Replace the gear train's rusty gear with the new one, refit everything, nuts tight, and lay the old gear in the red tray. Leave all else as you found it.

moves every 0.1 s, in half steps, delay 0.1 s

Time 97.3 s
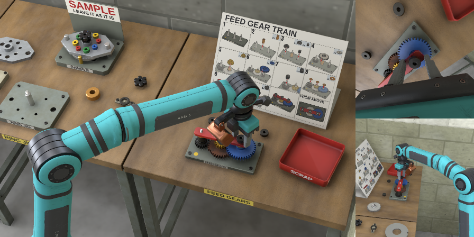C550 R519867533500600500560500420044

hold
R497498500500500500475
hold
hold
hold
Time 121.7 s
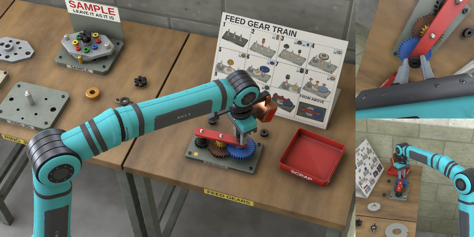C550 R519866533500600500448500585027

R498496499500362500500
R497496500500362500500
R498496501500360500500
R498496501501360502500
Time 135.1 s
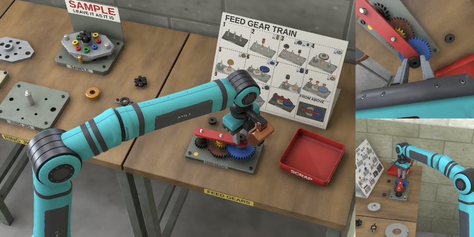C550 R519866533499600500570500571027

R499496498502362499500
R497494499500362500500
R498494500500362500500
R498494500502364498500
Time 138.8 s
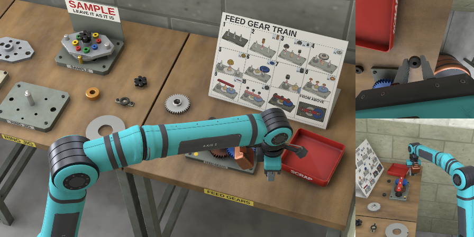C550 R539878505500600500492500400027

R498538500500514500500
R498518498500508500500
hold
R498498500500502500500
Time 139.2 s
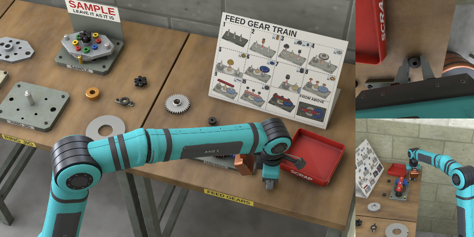C550 R539887505500600500482500402027

hold
hold
R498498498500500500517
hold
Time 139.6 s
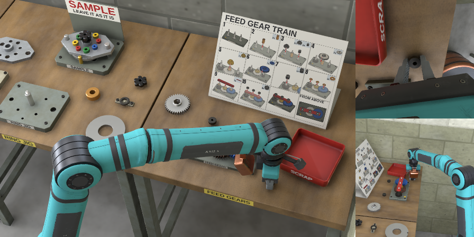C550 R539887505500600500481500402027

hold
hold
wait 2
R498486498500502498500
R498470498
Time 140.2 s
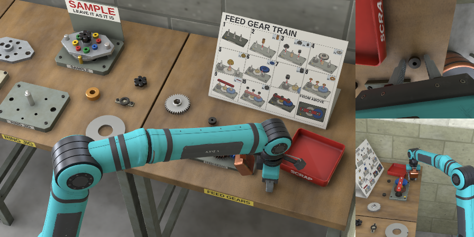C550 R539887505499600500481500402044

R498444498500506500500
R496420501502506500500
R487400509502508500500
R476392520500508500500
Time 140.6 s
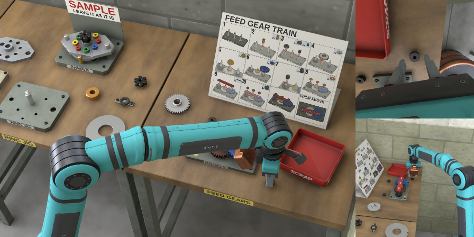C550 R539878505500600500478500402044

R454406541500508500500
R434430559500508500500
R418458574500508500500
R408480582500508500500
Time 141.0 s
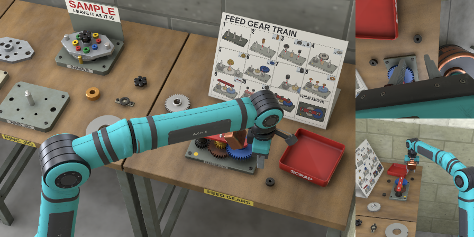C550 R531863512500600500474500404044

R405492585500508500500
R406496584500508500500
R410496580500508500500
R415500576503508501500
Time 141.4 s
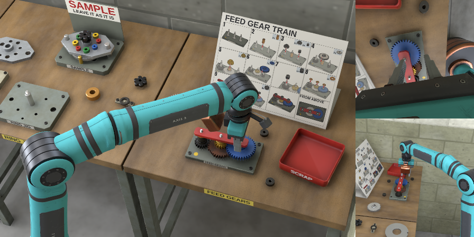C550 R516862527500600499469499405044

R430512561503506501500
R448526546503506501500
R469540526
R485544512
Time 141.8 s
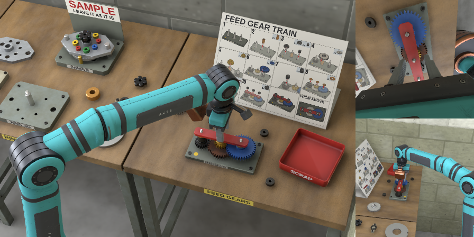C550 R504865538500600500465500406044

R494534502
hold
hold
hold
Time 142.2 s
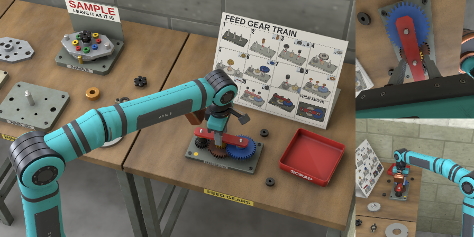C550 R504870539500600500465500407044

hold
R497496499500500500476
hold
hold
hold
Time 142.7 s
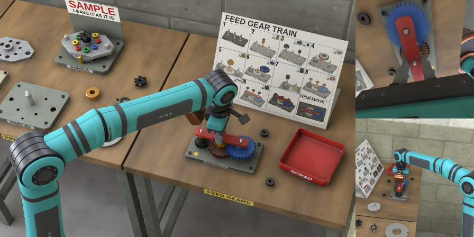C550 R504870539500600500465500406030

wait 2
R497490499
R497482499
R497464499
R494452500500502500500
R479446506499516498500
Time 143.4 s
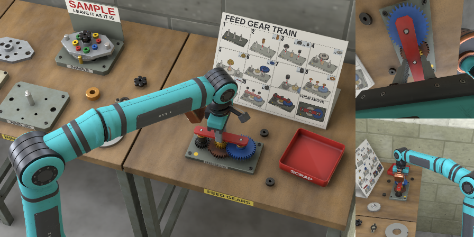C550 R503867538500600500464500407030

R458454514499532498500
R426468526500554500500
R400482537500570500500
R379492543500580500500
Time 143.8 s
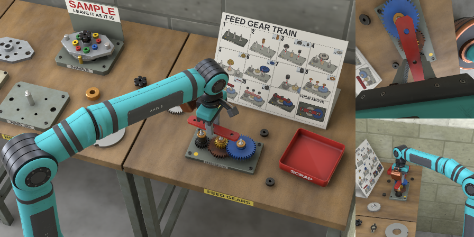C550 R495861542500600500445500417030

R372498546500584500500
R373516545503584500500
R382538542502584501500
R410576532502584501500
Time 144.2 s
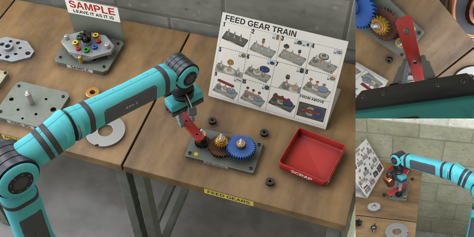C550 R474862550500600500411500454030

R443602521502584501500
R472608509502584501500
R488596502500582500500
R496568498500572500500
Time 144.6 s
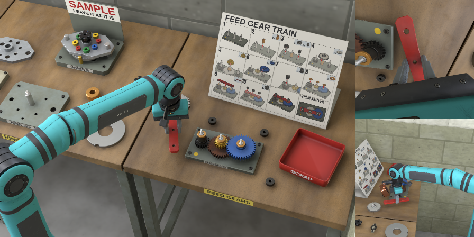C550 R465879553500600500400500503030

R498544498500558500500
R498520498502534498500
R498506499499516498500
hold
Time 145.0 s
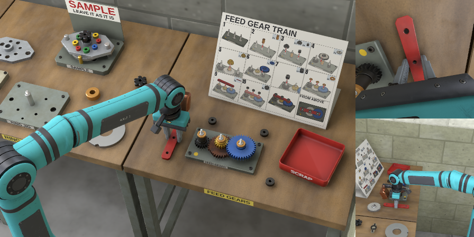C550 R465888553500600500406500534030

hold
hold
R499498498500500500514
hold
hold
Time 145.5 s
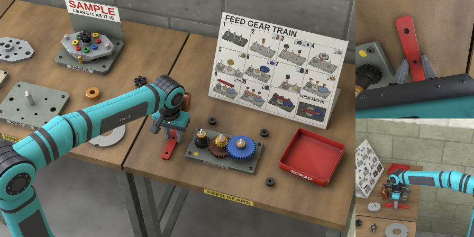C550 R465888553500600500406500535042

R497498499
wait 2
R497484499
R497468499
R499436498
R503408497
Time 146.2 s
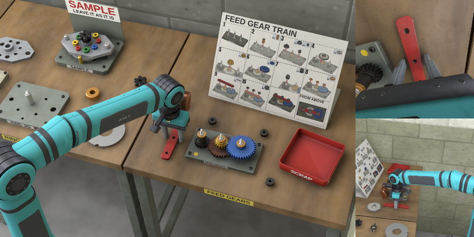C550 R465886553500600500406500535044

R521388492
R540386483
R574412470
R600442460
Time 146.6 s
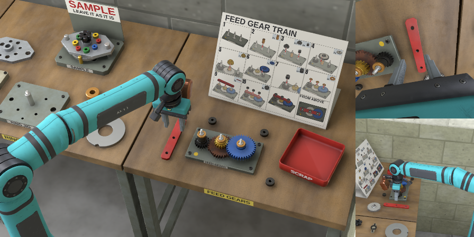C550 R468869552500600500406500535044

R621474452
R628490450
R628496450
R628498449
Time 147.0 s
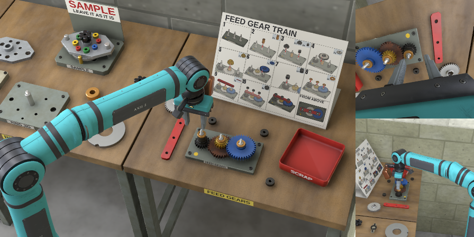C550 R487862545500600501406500535044

R627498450
R619502453
R599512461
R572526471
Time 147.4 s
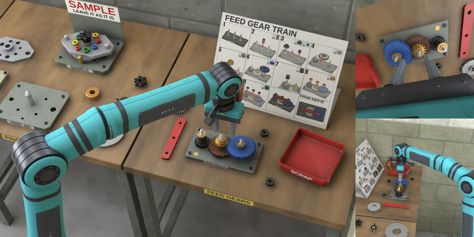C550 R509862537500600501406499535044

R540540483
R516546492
R503540497
R497528499
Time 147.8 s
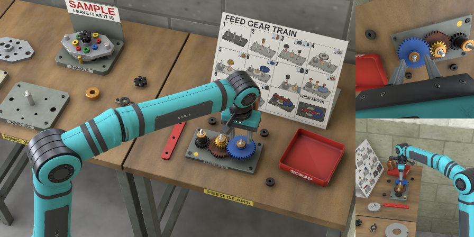C550 R519868533500600500406500535044

R497514499
hold
hold
hold
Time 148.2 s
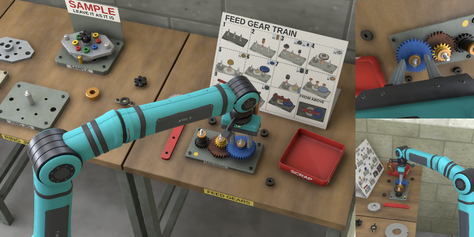C550 R519872533500600500406500535044

R497496499500500500478
hold
hold
R497498499
hold
R497498499500500500492
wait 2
R497488499
R497476499
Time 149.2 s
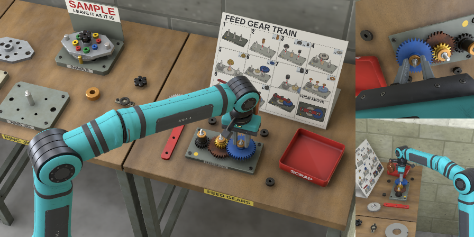C550 R519872533500600500406500535027

R497456499
R500444500500498500500
R510444505500492500500
R528454513500484500500
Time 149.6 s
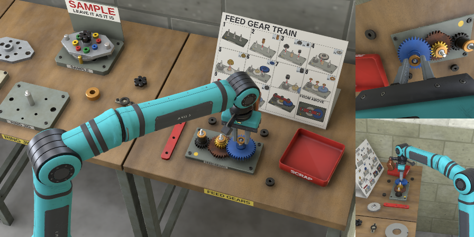C550 R519866533500600500406500535027

R553472523500474500500
R576486534500466500500
R593496542500460500500
R601502547500458500500
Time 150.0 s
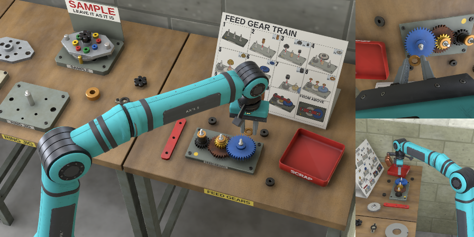C550 R527861536500600500402500522027

R601518546500458500500
R594538541500458500500
R573568532502464498500
R547590520502472498500
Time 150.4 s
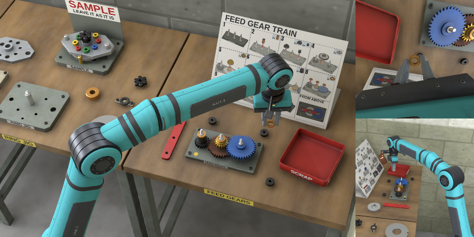C550 R545864545499600500400499497027

R521602510500484498500
R506600503500492498500
R500580500
R498552500
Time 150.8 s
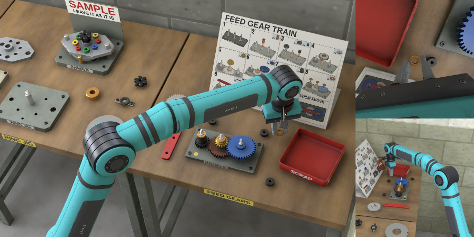C550 R551881547500600500401500484027

R498524500
hold
hold
hold
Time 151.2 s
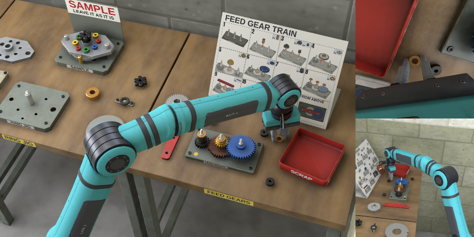C550 R551888547500600500401500484027

R496498497500500500517
hold
hold
R498496500
